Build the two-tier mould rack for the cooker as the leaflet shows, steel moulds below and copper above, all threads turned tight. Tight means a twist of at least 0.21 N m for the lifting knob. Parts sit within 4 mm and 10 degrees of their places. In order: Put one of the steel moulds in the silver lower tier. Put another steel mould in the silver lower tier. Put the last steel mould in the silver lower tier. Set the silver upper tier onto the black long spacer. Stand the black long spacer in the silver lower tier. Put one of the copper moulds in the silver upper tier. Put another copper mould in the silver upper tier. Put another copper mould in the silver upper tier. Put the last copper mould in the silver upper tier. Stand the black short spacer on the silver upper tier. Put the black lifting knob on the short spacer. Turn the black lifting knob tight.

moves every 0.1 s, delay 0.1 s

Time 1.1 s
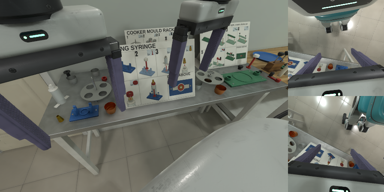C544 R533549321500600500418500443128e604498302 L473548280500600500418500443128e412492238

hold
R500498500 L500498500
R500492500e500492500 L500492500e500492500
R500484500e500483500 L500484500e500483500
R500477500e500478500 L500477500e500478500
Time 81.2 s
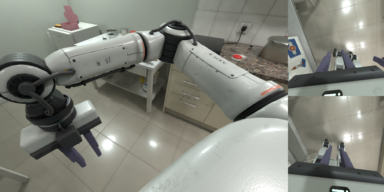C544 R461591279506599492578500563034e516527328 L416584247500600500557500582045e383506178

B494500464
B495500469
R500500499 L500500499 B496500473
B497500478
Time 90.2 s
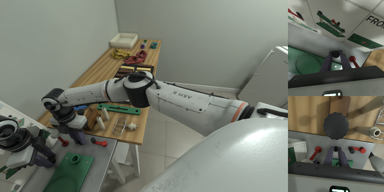C544 R424637311499599490599500483019e498553311 L401637290500600500466500594030e386531227

hold
R500486500500500500490 L500485499
R500470500 L499470497
R501455500 L496457493
R501448500 L493451488500501500500
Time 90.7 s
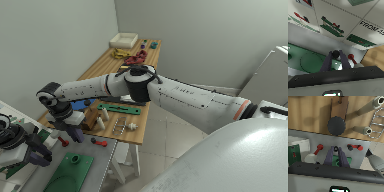C544 R424629311498599490599500483019e499549313 L400628289500600500466500594030e386528225

R502445500 L488450484500503500500
R503445500499499500500 L482452480499504500500
R504445500499495500500 L478455478499504500500
R506446501500491499500 L476459478499504500500e496484469
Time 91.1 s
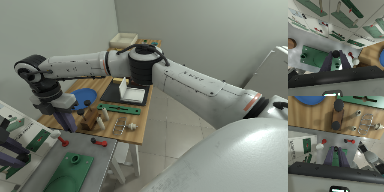C544 R425605311498599490599500485019e502537317 L394607282499600501470499595030e382518213

R507446500500489499500 L481467481499503500500e498488476
R507445500500488500500 L487476486499502500500e499493484
R507446500500488500500 L493488493e500496492
R507448501500489499500
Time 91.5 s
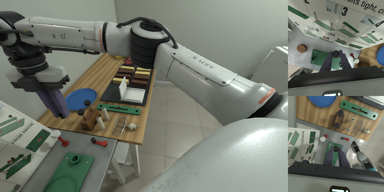C544 R428580312500599490600500501019e503525317 L387594275500600501474499597030e381513201

R505458500500491499500
R503471500499493500500
R501485500
R500495500500499500500
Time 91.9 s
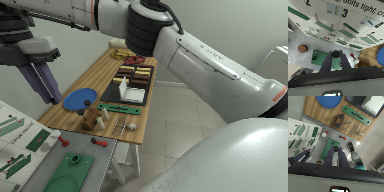C544 R430564312501599489599500514019e502516313 L387594275500600500474500597030e381512201

R500500500
hold
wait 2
B498500500
B495500499
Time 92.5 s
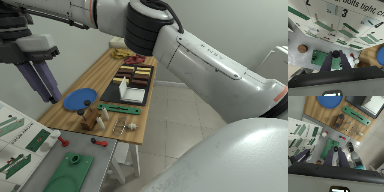C544 R430564312501599489599500514019e502515313 L387594275500600500474500597030e381512201

B490500498
B485500497
B479500496
B474500495
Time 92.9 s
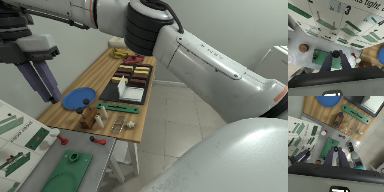C544 R430564312502599489599500514019e502515313 L387594275500600500474500597030e381512201

B469500494
B464500493
B460501492
B456501491
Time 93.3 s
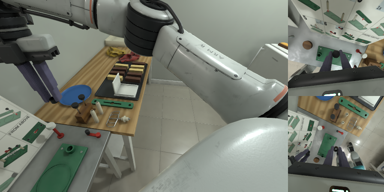C544 R430564311502599489599500514019e502515313 L387594275500600500474500597030e381512201

B451500490
L500499500 B447500490
B444501489
B441501488
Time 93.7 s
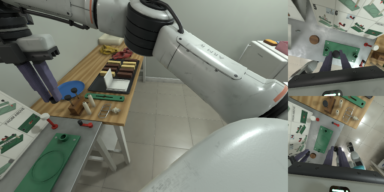C544 R430564312502599489599500514019e502515313 L387594275500600500474500597030e381512201

B437501487
B434500487
B432500487
B431501487
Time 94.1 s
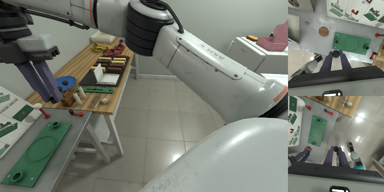C544 R430564312501599489599500514019e502515313 L387594275500600500474500597030e381512201

B429501486
B427501485
B426501485
B426501486
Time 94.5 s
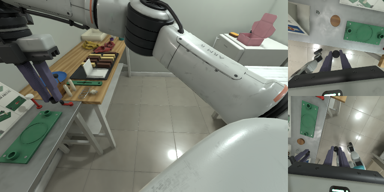C544 R430564312502599489599500514019e502515313 L387594275500600500474500597030e381512201

B426501486
B426501485
B427501485
B428501486
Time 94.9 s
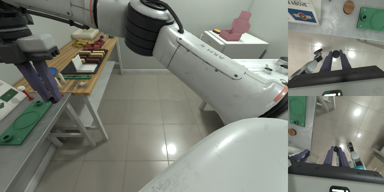C544 R430564312501599489599500514019e502515313 L387594275500600500474500597030e381512201

B429501486
B430501486
B433501487
B435501488
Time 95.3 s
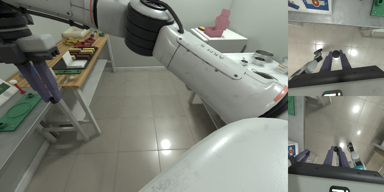C544 R430564312501599489599500514019e502515313 L387594275500600500474500597030e381512201

B438501488
B441500488
B445500489
B448501490
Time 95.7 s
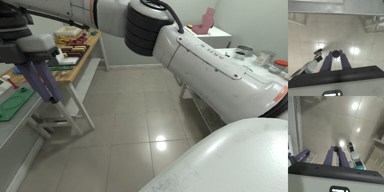C544 R430564312501599490599500514019e502515313 L387594275500600500474500597030e381512201

B452501491
B457500491
B461500492
B465500493
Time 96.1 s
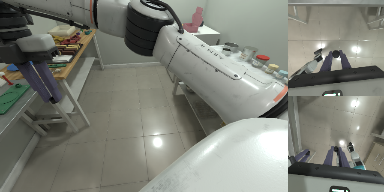C544 R430564312501599490599500514019e502515313 L387594275500600500474500597030e381512201

B470500494
B476500495
B481500496
B486500497
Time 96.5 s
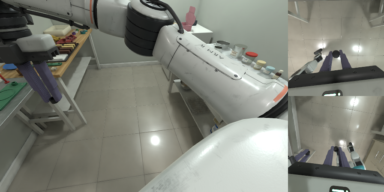C544 R430564312501599490599500514019e502515313 L387594275499600500474500597030e381512201

B491500499
hold
B501500503
B506500508
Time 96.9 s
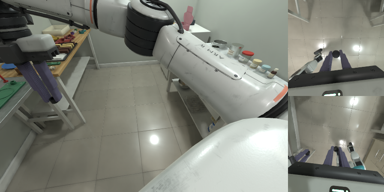C544 R430564312501599490599500514019e502515313 L387594275499600500474500597030e381512201

B512500516
B517501524
L499501500 B522501530
L499501499 B527501536
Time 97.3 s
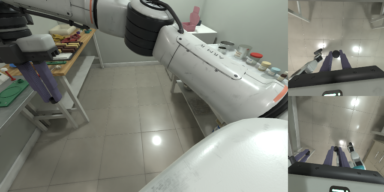C544 R430564312501599489599500514019e502515313 L387594275499600500474500597030e381512201

R499500499 B532501543
L499500500 B536501549
B540502555
B544503560
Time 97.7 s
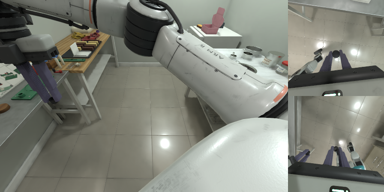C544 R430564311501599489599500514019e501515313 L386594274499600500474500597030e381512201

B547503564
B550503568
L500500499 B553503573
B556504576
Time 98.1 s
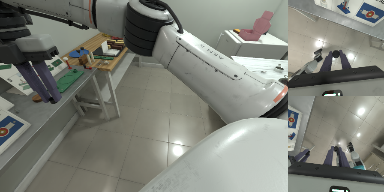C544 R430564311502599489599500514019e501515312 L386594274500600500474500597030e381512201

B558504579
B559505581
R499500499 B560505583
R499500499 B561505583
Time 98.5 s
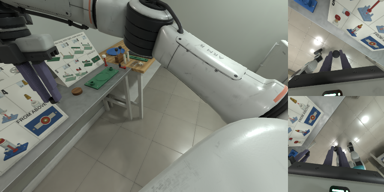C544 R430564311502599489599500514019e501515312 L386594274500600500474500597030e381512200

B562504584
B561505584
B561505583
B560505581
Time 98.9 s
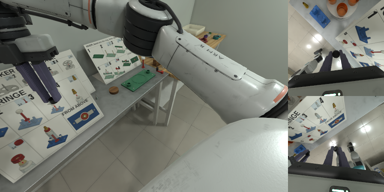C544 R430564311502599489599500514019e501515312 L386594274500600500474500597030e381512200

B558504580
B556504577
B554503574
B552503570
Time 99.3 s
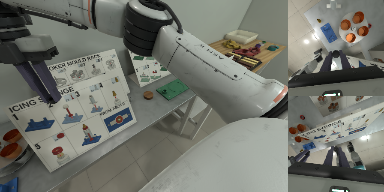C544 R430564311502599489599500514019e501515312 L386594274500600500474500597030e381512200

B549503567
L500500500 B545503562
B541502557
B537502551
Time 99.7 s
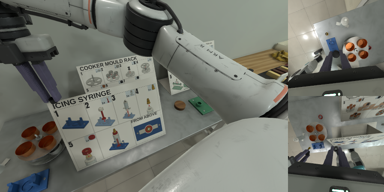C544 R430564311502599489599500514019e502515312 L386594274500600500474500597030e381512200

R501500500 B533501545
B529501539
L501500500 B524501533
R501499500 B519501526
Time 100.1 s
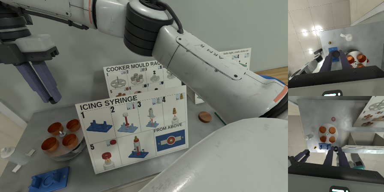C544 R430564311502599489599500514019e502515312 L386594274500600500474500597030e381512200

R501499500 L501499500 B514500519
B509500512
L501499501
R501500500
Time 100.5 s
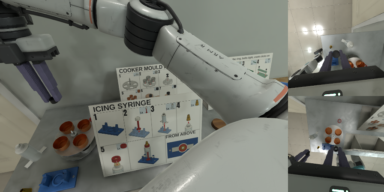C544 R430564311502599489599500514019e502515312 L387594274500600500474500597030e381512201

hold
hold
hold
R497512500
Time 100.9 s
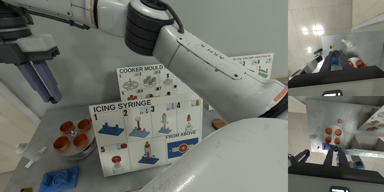C544 R430564312501599489599500514019e502515313 L387594275500600500474500597030e381512201

R494526500
R491538500500499500500
R490546500
R490549500500499501500
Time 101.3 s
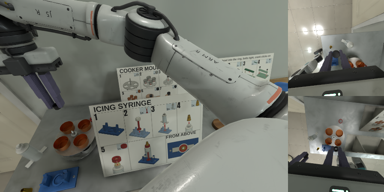C544 R428574312502599489599500515019e501520313 L387594275500600500474500597030e381512201

R490550500
R491549500500499500500
R494547499501498500500
R497538500
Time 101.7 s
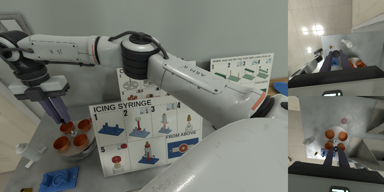C544 R424595311502599489599500516019e497531312 L387594275500600500474500597030e381512201

R499526500
R499513500
R500504500
hold
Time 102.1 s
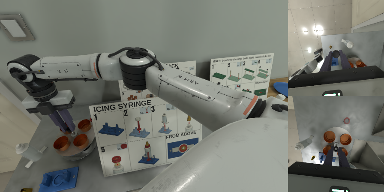C544 R423608311502599490598500517019e497538312 L387594275500600500474500597030e381512201

hold
hold
hold
R500505501
R501510502499501500500
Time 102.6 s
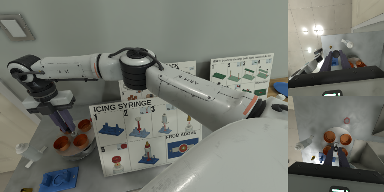C544 R423608311502599490598500517019e497538312 L387594275500600500474500597030e381512201

R501513501
R500512501500501500500
R500512500
R500511500500500500510
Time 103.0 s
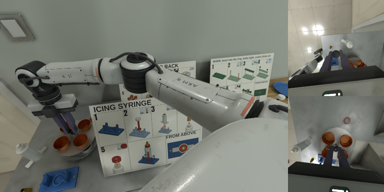C544 R423613312502599489599500516019e497540312 L387594275500600500474500597030e381512201

R500507500500500500506
hold
hold
hold
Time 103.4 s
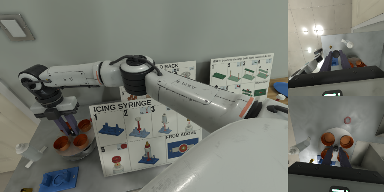C544 R423616312502599489599500516025e497542312 L387594275500600500474500597030e381512201

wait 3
R501487499
R502473498
R505462492
R510458484
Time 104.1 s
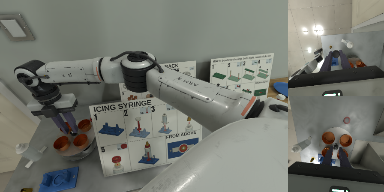C544 R424610312502599489599500516025e498539313 L387594275500600500474500597030e381512201

R517462476500499500500
R525469470500497500500 L502500502
R531475469501495500500 L510500510500496500500
R536480470501495499500 L519499520500492500500
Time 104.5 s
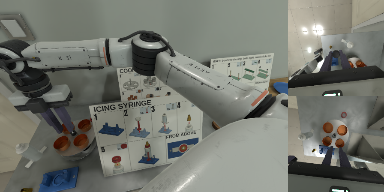C544 R431594302501600490598501518025e505530319 L387594275500600500474500597030e381512201

R541485474500494499500 L529499529500489500500
R545487479500494499500 L535500535500487500500
R548490484500494500500 L538500538500486500500
R550492488501494500500 L538501539501486500500
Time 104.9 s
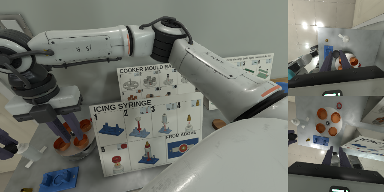C544 R448586291501600493596501526025e516525325 L398594287500600500459500591030e385510215

R551494493501494499500 L537505538501486500500
R548495496500494499500 L536509537501486500500e526501540
R539496498500495499500 L534518535501488500500
R528498499500497499500 L529525530501490500500
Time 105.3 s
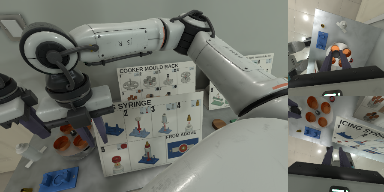C544 R469583287501600495594501535025e532523332 L415596303500600499440500580030e396510233

R514499500 L518527519501494500500
L507524508
R500500499 L501514502
hold
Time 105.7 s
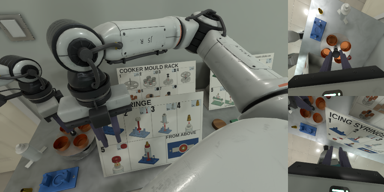C544 R477583287501600495593501537025e537523333 L423606312499600500433500574030e402516243

L500500500
hold
hold
L501502499
L501505499
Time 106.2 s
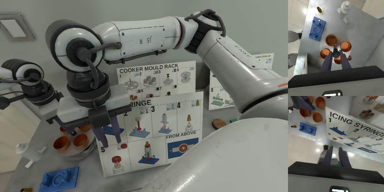C544 R477583287502600495593500537025e537523333 L423607312499600501433499574030e402517244

L501507500
L500507500
L500507500
L500509500500504500500
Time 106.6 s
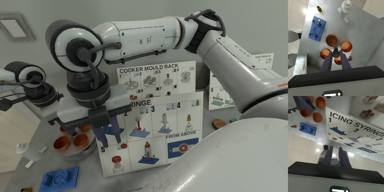C544 R477583287502600495593500537025e537523333 L423609312499600500433499574030e402517244

L500510500499522500500
L500510500499542500500
L500510500499551499500
L499510500500553499500
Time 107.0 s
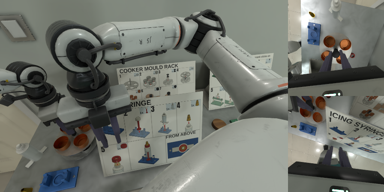C544 R477583287502600495593500537025e537523333 L423609313499600500460499591030e402519245

L499510499500554500500
L498510499500554500500
L498510499499554500500
L498510500499554500500
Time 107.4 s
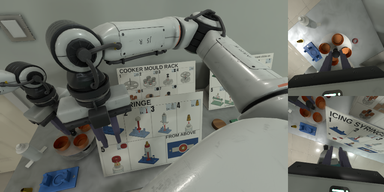C544 R477583287502600495593500537025e537523333 L424609313500600501537500593030e400522244

L498510500500553500500
L498510500500553500500e498506499
L498510499500554500500
L498510499499554501500
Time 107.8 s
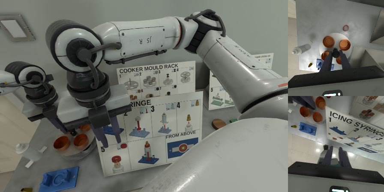C544 R477583287502600495593500537025e537523333 L424609313500600501592500539030e399524244

L498510499499554501500
L498510500499554500500
L497510500499553499500
L497510500500553500500
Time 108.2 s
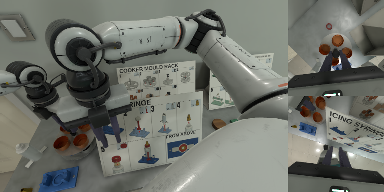C544 R477582287502600495593500537025e537523333 L424609313499600500592501461030e399526244

L497510500500554500500
L498510499500554500500
L498510499499554500500e499504499
L498510499499554501500
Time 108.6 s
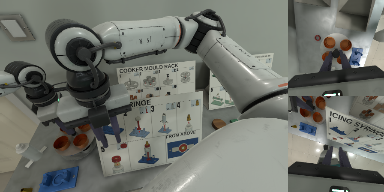C544 R477582287502600495593500537025e537523333 L424609313500600501537501407030e398529243

L498511500499553501500
L498511500499553500500
L498511500499554500500
L498511500500554500500
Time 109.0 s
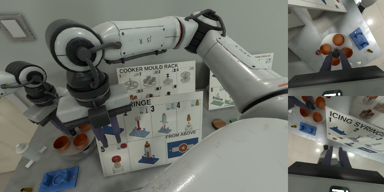C544 R477582287502600495593500537025e537523333 L424609313500600500460500409030e398530243

L498511499500554500500
L498511499499554500500
L498511499499553501500
L498511500499550501500
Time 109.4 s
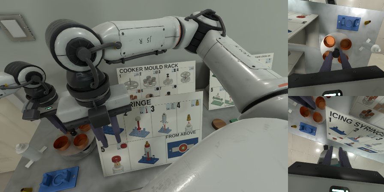C544 R477582287502600495593500537025e537523333 L424609313500600501406500465030e397531243

L497511500500532500500
hold
hold
hold
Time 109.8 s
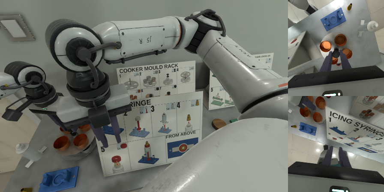C544 R477582287502600495593500537025e537523333 L424609313500600501401500512030e397532243

L498504499e500497500
L498498499499497500500
L497497499499477500500
L499497500500456500500
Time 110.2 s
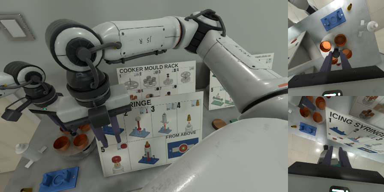C544 R477582287502600495593500537025e537523333 L424609312500600500401500510030e398531242

L500499500500447500500
L500500501500445500500
L499500501500445500500
L499500500500445500500
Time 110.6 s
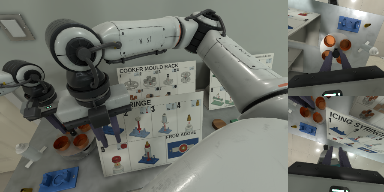C544 R477582287502600495593500537025e537523333 L423608312500600500419500441030e398530242

L500500500501445500500e501494501
L500500500501445500500
L500500500500445500500
L499501500500445500500
